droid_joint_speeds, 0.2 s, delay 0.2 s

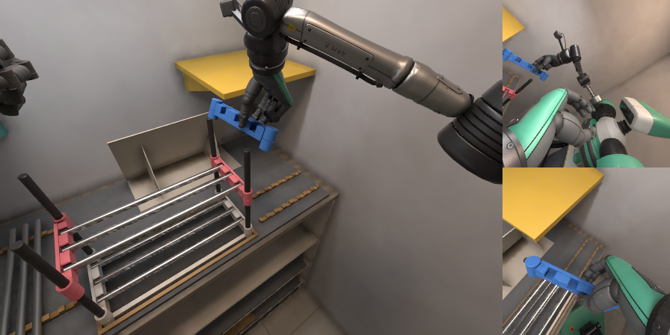R joints 89 27 -70 89 -111 104 -64, 524 -49 391, -3 45 -89, 56 -73 -39, 18, tips 15 29 124, 23 62 126, 6 62 125, -10 43 56, -22 42 51. L joints 38 39 4 98 145 -103 51, 302 223 571, -86 -51 2, -51 86 4, 27, tips 15 -26 125, 24 -68 126, 6 -68 126, -10 -41 66, -21 -39 60. Torso joints 426. Base. Head -6 40. Camera 87 -8 635, 76 -8 -65, -10 -99 0

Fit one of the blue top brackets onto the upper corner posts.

[0.42, -0.55, -0.60, -0.43, -0.09, 0.12, 0.20, 0.97, 0.000, 0.000, 0.000, 0.000, 0.000, 0.000, 0.000, 0.000, 0.000, 0.000, 0.000, 0.000, 0.000, 0.000, 0.000, -0.01, 0.00, 0.01, -0.01, 0.01, -0.01, -0.01, 0.72, 0.000, 0.000, 0.000, 0.000, 0.000, 0.000, 0.000, 0.000, 0.000, 0.000, 0.000, 0.000, 0.000, 0.000, 0.000, 0.001, 0.000, 0.000, 0.00, 0.00, 0.00]
